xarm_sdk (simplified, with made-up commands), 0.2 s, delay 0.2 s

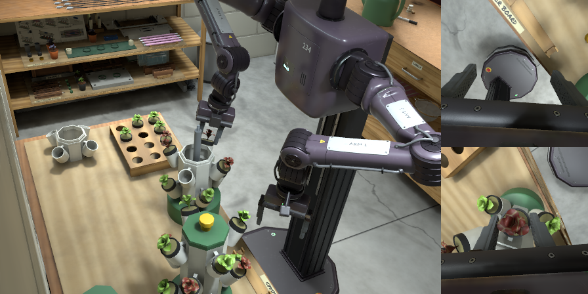R 375 -64 238, 17 -8 -98, -88 44 -19, 44. L 324 304 189, 0 0 -100, 69 -72 0, 110. Base. Camera 926 983 1138, -39 -68 -62, -89 44 8
right.set_servo_cartesian([375.3, -64.2, 238.2, -169.3, 0.3, -116.6])
right.set_gripper_position(342)
left.set_servo_cartesian([324.1, 304.1, 188.7, 179.9, 0.0, 43.9])
left.set_gripper_position(848)
base.move(0.0, 0.0, 0.0)

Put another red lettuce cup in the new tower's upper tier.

right.set_servo_cartesian([375.5, -63.7, 237.6, -169.3, 0.2, -116.6])
right.set_gripper_position(427)
left.set_servo_cartesian([324.3, 304.5, 188.4, 179.9, 0.0, 43.9])
base.move(0.0, 0.1, 0.0)
